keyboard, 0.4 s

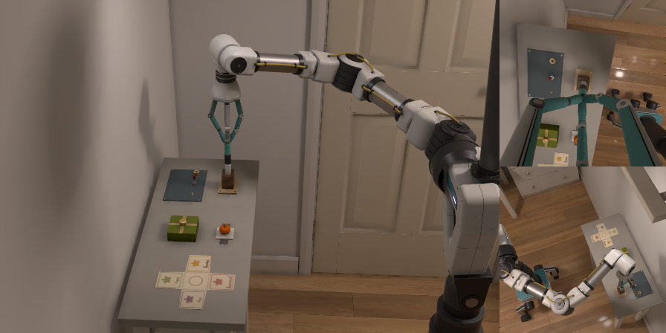R -70 1125 1829, 0 100 0, 90 0 -44, 0, tips 0 -7 200, 4 2 200, -5 2 200. Base. Camera 1301, 0 56 83, 100 0 0

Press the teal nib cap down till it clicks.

> f9 index 1 0 0
